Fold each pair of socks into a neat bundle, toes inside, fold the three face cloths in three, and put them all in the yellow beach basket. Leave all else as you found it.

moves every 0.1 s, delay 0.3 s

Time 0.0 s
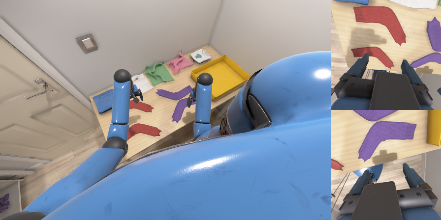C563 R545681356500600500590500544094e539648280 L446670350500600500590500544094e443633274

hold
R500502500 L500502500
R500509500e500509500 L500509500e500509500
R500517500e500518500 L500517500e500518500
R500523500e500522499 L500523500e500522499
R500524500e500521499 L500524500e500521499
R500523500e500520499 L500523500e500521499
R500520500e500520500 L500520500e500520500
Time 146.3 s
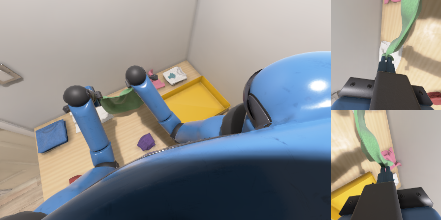C563 R454638360477585547463447577003e513641293 L406638337477585547537553423005e434643253

hold
hold
hold
hold
hold
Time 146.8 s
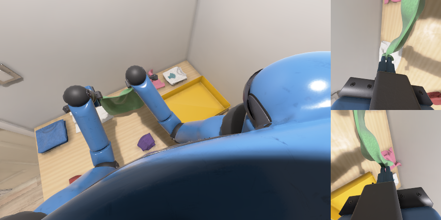C563 R454638360477585547463447577003e513641293 L406638337477585547537553423005e434643253

hold
hold
hold
hold
hold
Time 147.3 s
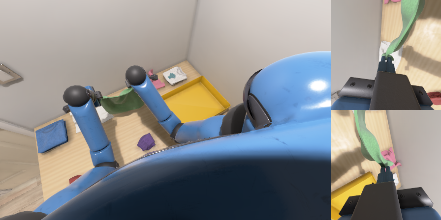C563 R454638360477585547463447577003e513641293 L406638337477585547537553423005e434643253

hold
hold
hold
hold
R501498501 L499498500
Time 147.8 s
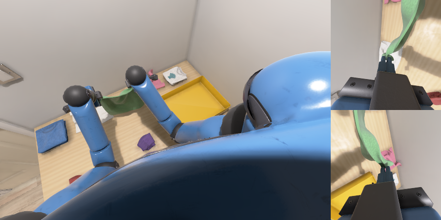C563 R454638360477585547463447577003e513641293 L406638337477585547537553423005e434643253

R501496502 L498497500
R501495503 L497496501
R502495503501500500500 L496495501
R502496503 L496495500
R501497502 L497496500
R501498501
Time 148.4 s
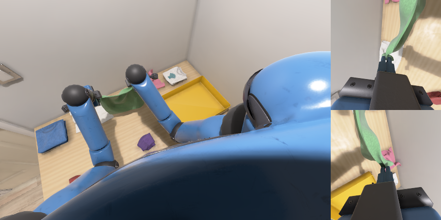C563 R454637362477585548463447576003e512641294 L405637338477585547536553423005e433642254

hold
hold
hold
B499502500
B498508500
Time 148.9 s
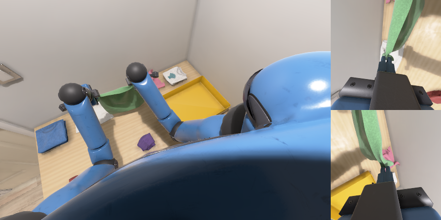C563 R455636362477585548463447576003e512640295 L404636338477585547537553423005e433642255

B496517500
B494526500
L496500497501500499500 B492534501
B491541501
B490546501
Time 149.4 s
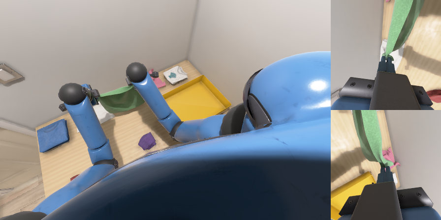C563 R454636362476585548463447576003e509640292 L404636338476585547536553423005e430642253

B489548500
B489548500
B489547500
B490544501
B491539501
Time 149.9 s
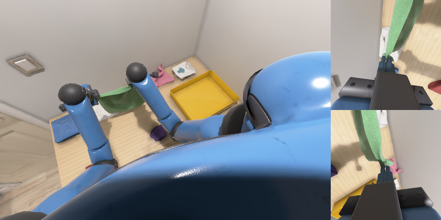C563 R455636362477585548463447576003e512640295 L404636338477585548537553424005e433642255

B492532500
B494524500
B497515500
B499506500
hold
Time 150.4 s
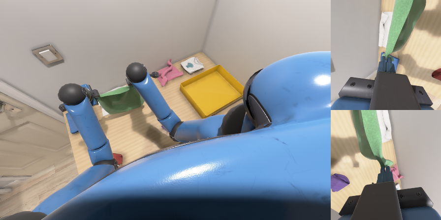C563 R455636363477585548463447576003e512640295 L405636338477585548537553424005e433642255

hold
hold
hold
hold
hold
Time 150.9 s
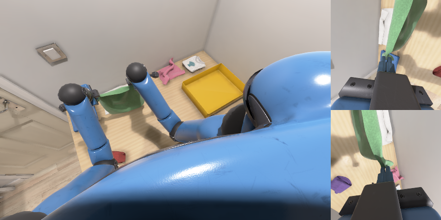C563 R455636362477585548463447576003e511640294 L404636338477585548537553423005e432642254

hold
hold
hold
hold
hold
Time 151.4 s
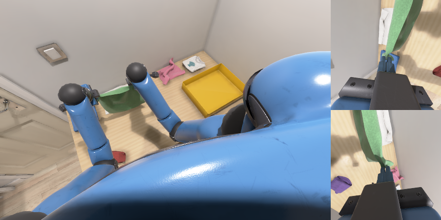C563 R455636362477585548463447576003e512640295 L404636338477585548537553423005e433642255

hold
hold
hold
hold
hold
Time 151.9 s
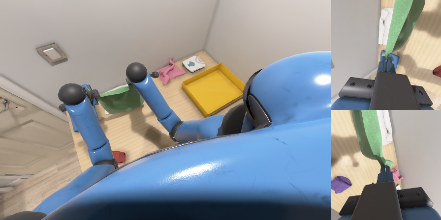C563 R455636362477585548463447576003e512640295 L404636338477585548537553424005e433642255

hold
hold
hold
hold
hold
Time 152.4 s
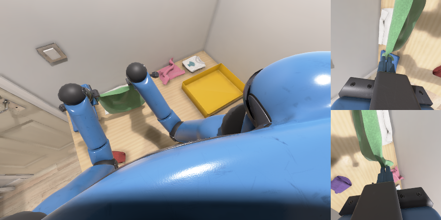C563 R455636362477585548463447576003e512640295 L404636338477585548537553423005e433642255

hold
hold
hold
hold
hold
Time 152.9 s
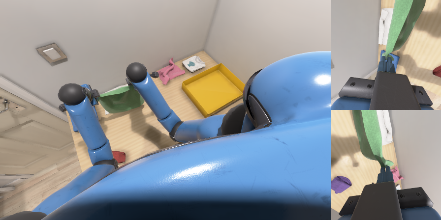C563 R455636362477585548463447576003e512640295 L404636338477585548537553423005e433642255

hold
hold
hold
hold
hold
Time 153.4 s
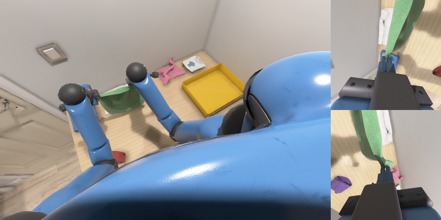C563 R455636362477585548463447576003e512640295 L404636338477585548537553423005e433642255

hold
hold
hold
hold
R501508498499500500500 L501508498
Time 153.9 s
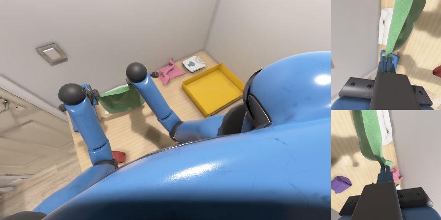C563 R455636362477585548463447576003e512640295 L404636338477585548537553423005e433642255

R502516496 L501516496499500499500
R504520494499500499500 L502521493498500499500
R505522492498500499500 L504523491498500499500
R505522489497500499500 L506522489498500499500
R507520485497500499500 L507519486497500499500
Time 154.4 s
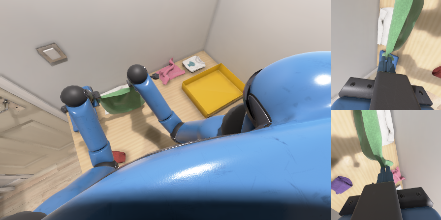C563 R455641361477585547463448577003e515642292 L404641337478586547537552423005e434643251

R509518482498500499500 L508518482497500499500
R510517479498500499500 L510517478498500499500
R511517477497500498500 L511518476497500498500
R511519476496500498500 L511519476496500498500
R511522476495500498500 L511522477496500498500
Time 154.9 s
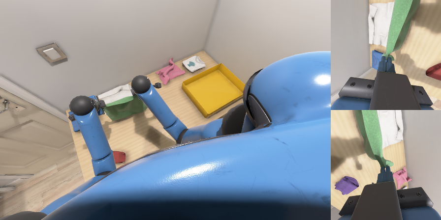C563 R460653352479588542462453580003e523646284 L409653328479588542538547420005e438647239

R511525476495500497500 L511525476495500497500
R512526476494500497500 L512526476493500497500
R512527476492500497500 L512527476492500497500
R511526476492500497500 L511526476492500496500
R511525477492500496500 L510525477493500496497
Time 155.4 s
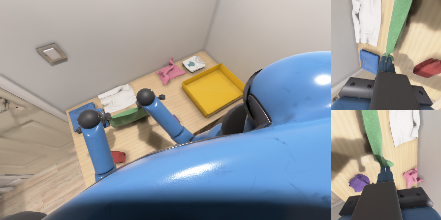C563 R466666339484592534460462583003e532648275 L415666315484593534540537416005e441648226

R510524478493500496500 L510524478493500497500
R510523479493500497500 L510523479493500497500
R510523480493500497500 L510523480493500496507
R509523481493500497500 L510523481493500496507
R508521482493500497500 L509520482493500497500
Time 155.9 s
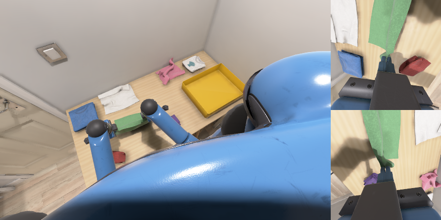C563 R472680326490597521458477588003e539648270 L421680302490597521542523412003e443648216

R507518484494500497500 L507518484494500497500
R506513488495500498500 L505514487495500498500
R504509491496500499500 L504509491497500498500
R502504496498500499500 L503504496
R501501499
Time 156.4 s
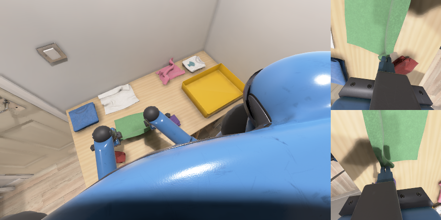C563 R477691317495599510457489590003e543648267 L425691293495599509543510410004e444647211

hold
hold
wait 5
R501501496500501500500 L499501499499502500500
R502503491499503500500 L498503497498503500500
R503504489498505499500 L496504496498504500500
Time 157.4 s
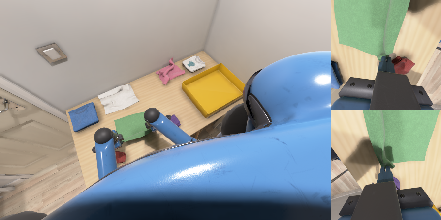C563 R477692316496600508457491590003e544648267 L426692292497600508543509410004e445647210

R503505488497505499500 L495505495498505499500
R503506487497505499500 L496505495497505499500
R503505488497505499500 L496505496497505499500
R503505491496503499500 L496505497497503499500
R502504495496502498500 L497504498496502499500
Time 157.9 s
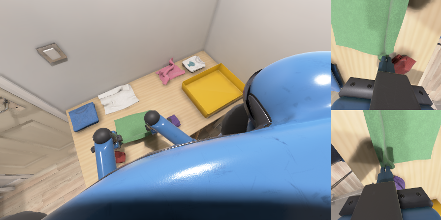C563 R479694310498600505465495593003e546648265 L424694290498600504536505407004e445647211

R500503501496501498500 L498503502496502499500
R499503505496501498500 L497502506496500499500
R498502510495500498500 L496502509495500499500
R497502513495500498500 L495501512495500498500
R497502514495500497500 L494501514495500498500
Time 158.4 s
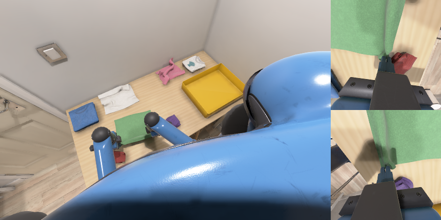C563 R479696308500600498468502595003e544648266 L423696290501600498532498405004e444648215

R497502515494500497500 L494502513494500499500
R498504514492500497500 L495504513492500498500
R498506513491500497500 L495506512490500497500
R497509513489500496500 L495508512489500497500
R497510513488500495500 L495510513488499497500
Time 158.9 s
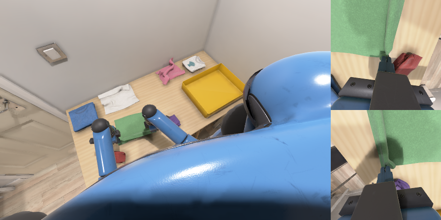C563 R477698315504599487469513594003e535648273 L421698296504599488531487406003e440648229

R497510512488500495500 L495511512487499497500
R498510511489500496500 L495511511488500497500
R499508509491499496500 L496509509491500497500
R500505507493499497500 L497505506494500498500
R500502503496500499500 L498502502497500500500
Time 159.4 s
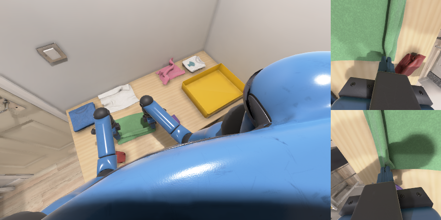C563 R474704322511593464471537588003e524645286 L418704303512593464529462412003e434644248

hold
hold
hold
R501500501501500499519 L499500500500500500519
L499499501
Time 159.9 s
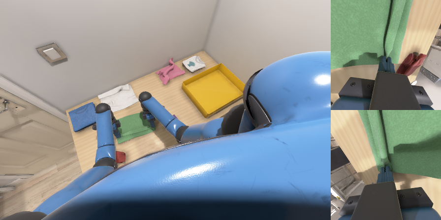C563 R474705324513590458471544585003e520644290 L417705305514590459529457414003e432642253

R500499501501499500500 L500498501501500501500
R500498501502499500500
R499498501502500501500 L501498500501500501500
R499499501502500501500 L501498501502500501500
R499500503 L500499504
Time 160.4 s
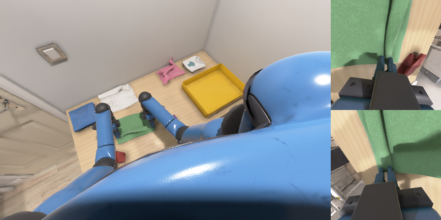C563 R474705324514591460471542586022e521644289 L418705305514591460529458414022e433643253

R498500506502500500500 L498500507502500500500
R496500511502500501500 L497500510502500501500
R496501513502500501500 L496500512502500501500
R496500514502500501500 L495500514502500501500
R496499514503500501500 L495500514503500501500
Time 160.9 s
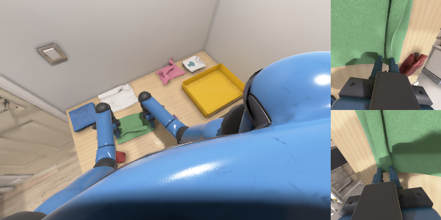C563 R473705326513592463471539587022e520644290 L417705307513592463529461413022e433642254

R496498514505500501500 L495498514505500501500
R495496514506500502500 L495496514506500502500
R495493515508500503500 L495493514508500503500
R496491516510500503500 L495490515511500503500
R496489515512500504500 L495489515512500504500
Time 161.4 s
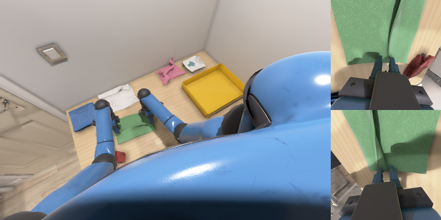C563 R470704334511594469470533590022e518643293 L414704315511594469530467411022e431641257

R495488515512500504500 L495488515512500504500
R496488514511500503500 L495488514511500504500
R497489512510500503500 L495489512510500503500
R497492509509500503500 L497492509508500503500
R498494507506500502500 L498494506506500502500
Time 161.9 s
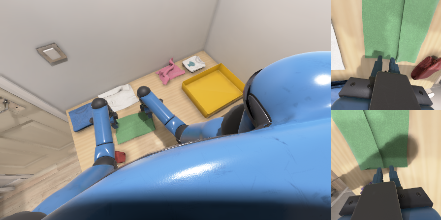C563 R467698343503599490468510594022e520644291 L411698324503600491532490406022e432642254

R499496503503500501500 L499496504
hold
R500500500 L500500500
hold
R500500500
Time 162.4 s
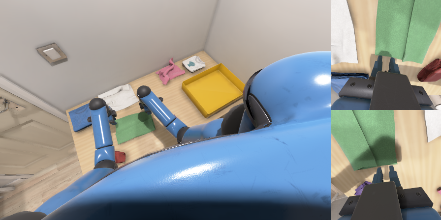C563 R467695346500600500468500595022e521645289 L410695328500600500532500405022e433643252

hold
R499502497500500500528
R497506493499500500500
R495509490498500499500
R494512488498500499500
R494513489
R495513491499500500500
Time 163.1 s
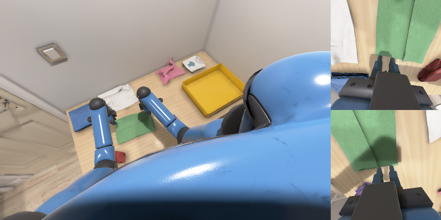C563 R466697344500600499468501595027e521645288 L410695327500600500532500405022e433643251

R497511495
R499509498
R500508499
R501507500
R501506500
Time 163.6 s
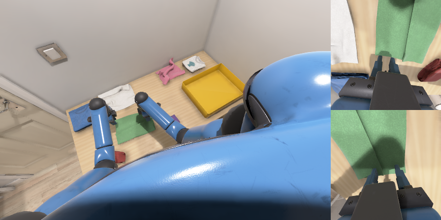C563 R463704340501600497468503595050e521645287 L410695327500600500532500405022e433643251

R500506500
R500505500
R500504500
hold
R500502500
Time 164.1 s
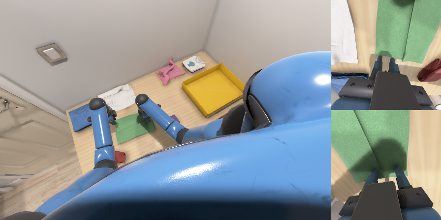C563 R463708340501600497468503595050e521645287 L410695327500600500532500405022e433643251

hold
hold
R501502496500500500528
R502502493
R503502492
R503502492
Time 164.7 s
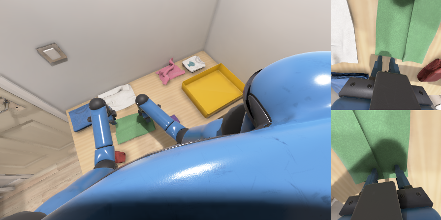C563 R463708339501600497468503595050e521645287 L410695327500600500532500405022e433643252

R503502494
hold
hold
hold
hold
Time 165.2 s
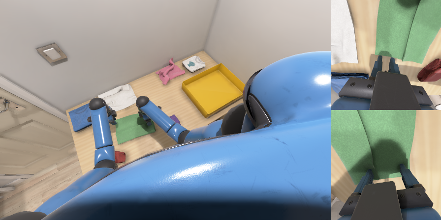C563 R464708337501600497468503595077e523645285 L410695327500600500532500405022e433643251

R501497499 L500501500
R501492499 L499501501
R500489500 L499502502
R500488500 L499503502
R500490503 L499503502
R501493507 L499503502
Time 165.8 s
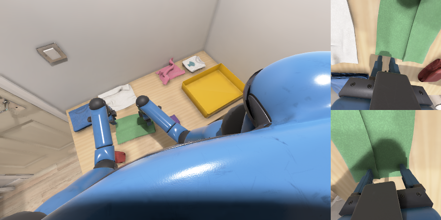C563 R464705337501600497468503595078e523646285 L410696328500600500532499405022e433643252

R501495513501499500500 L499505503501499500500
R501496517502498500500 L500506503500498500500
R501497519 L500505503500498500500
R501497519501499501500 L499505503
R501498516501499501500 L499505502500499500500
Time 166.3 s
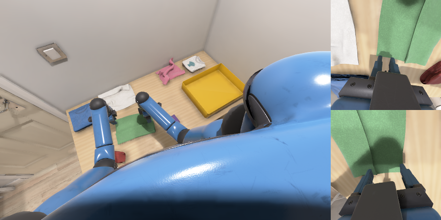C563 R465701343501600498466502594078e521645287 L409699329500600500534500406022e433643253

R501499511501499500500 L500503501
R500499506501499500500
hold
hold
hold
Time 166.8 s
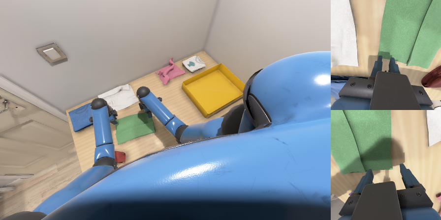C563 R465701349500600500465500594078e519644291 L409700330500600500535500406022e432642254

L500500500
R500500500500500500497 L500500500500499500512
hold
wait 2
R500499500500500500497
hold
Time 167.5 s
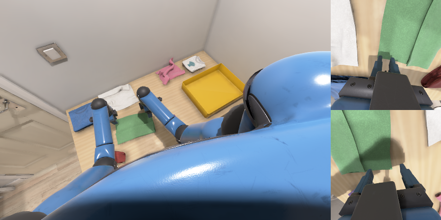C563 R465701349500600500465500594078e519644291 L409701330500600500536500407030e432642254

R500500500500500500497
hold
R501500500500500500497
hold
R500499499500500500497
